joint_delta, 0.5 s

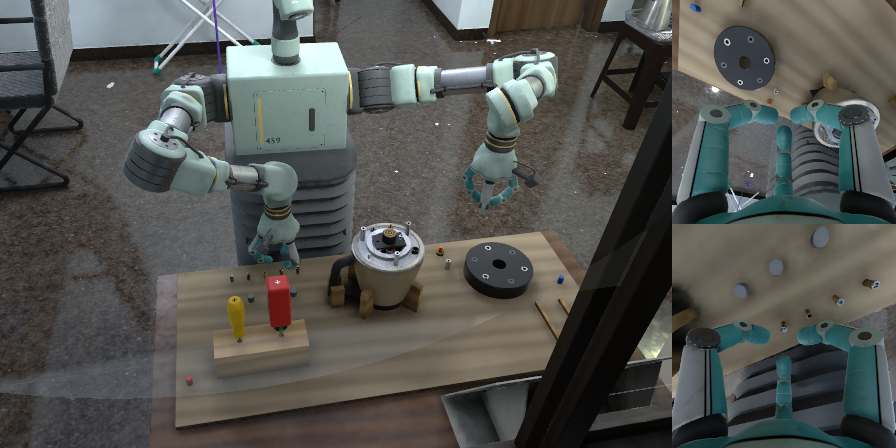R joints 104 13 -120 136 -120 73 69, 298 -49 66, 0 0 -100, -84 -54 0, 34, tips 0 -25 133, 22 12 132, -22 13 132. L joints 128 67 -110 110 -114 123 -29, 404 382 276, 0 0 -100, 88 -48 0, 16, tips 0 16 133, 14 -8 133, -14 -8 133. Torso joints 302. Base. Camera 1312 -103 1046, -75 14 -65, 16 99 3

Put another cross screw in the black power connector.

R491494497501487503513501t500500500i499500500m500500500 L500500500500500500501501t500500500i501500500m500500500 B500500500
